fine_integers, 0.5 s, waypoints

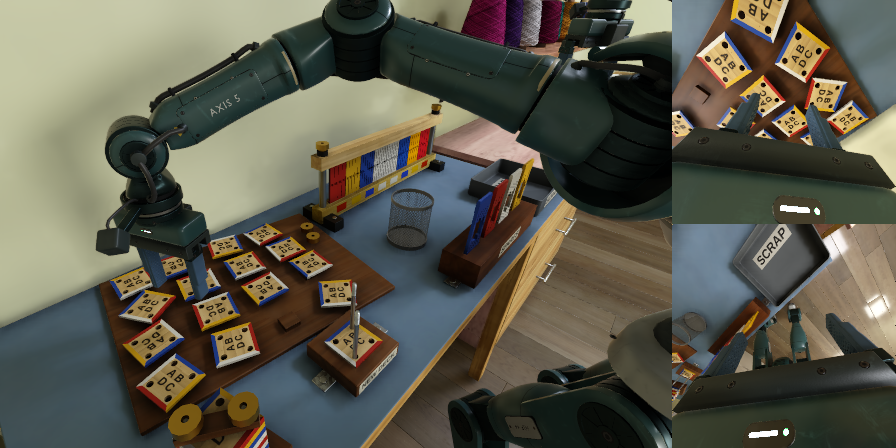R 400 -116 301, 0 0 -100, 0 -100 0, 110. L 241 710 87, -1 0 -100, 59 81 -1, 65. Base. Camera -196 607 439, 81 -25 -53, -29 -96 2
40021,-11640,30115,-31399,30,-13,11000,24079,71022,8651,-9733,-29808,105,6503,0,0,0

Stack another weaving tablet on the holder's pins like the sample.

40020,-11628,30150,-31407,28,-8,11000,27689,77358,5738,-8024,-30373,-70,6503,-5,9,0
